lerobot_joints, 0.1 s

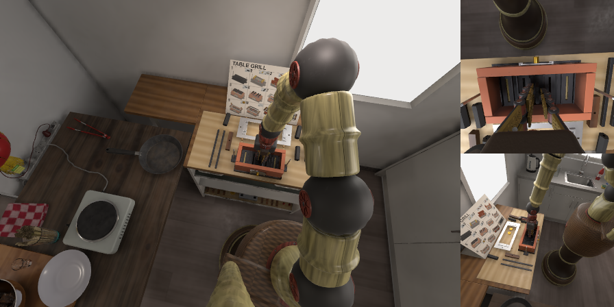R joints -27 42 14 112 0 12 -163, 467 219 91, -1 0 -100, -17 99 0, 16. Torso joints 417. Base. Camera 36 217 1044, 38 14 -91, 36 -93 0
{"j1.pos": -26.6, "j2.pos": 41.8, "j3.pos": 13.9, "j4.pos": 112.3, "j5.pos": -0.1, "j6.pos": 12.2, "j7.pos": -163.0, "grip.pos": 12, "t1.pos": 416.6, "forward.pos": 0.0, "left.pos": 0.0, "turn_left.pos": 0.0}

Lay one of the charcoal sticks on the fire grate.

{"j1.pos": -26.8, "j2.pos": 39.6, "j3.pos": 13.1, "j4.pos": 113.1, "j5.pos": -0.1, "j6.pos": 14.3, "j7.pos": -162.8, "grip.pos": 32, "t1.pos": 416.6, "forward.pos": 0.1, "left.pos": 0.2, "turn_left.pos": 0.0}
